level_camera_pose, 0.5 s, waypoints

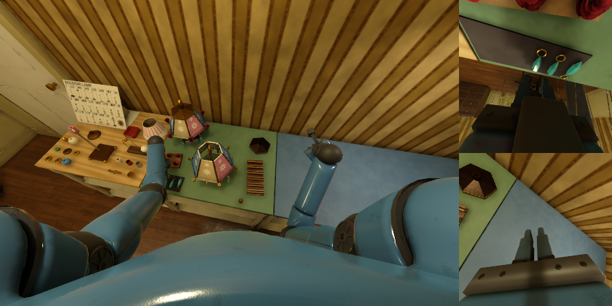R 402 609 416, 28 74 62, 75 -57 33, 13. L -384 819 351, -5 87 -49, 99 0 -11, 25. Base. Camera 885, 0 84 54, 100 0 0
R600652354528574562575443533013 L404705338495587451599500489025 B500500500

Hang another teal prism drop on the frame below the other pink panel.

L404707337493587450599500486025
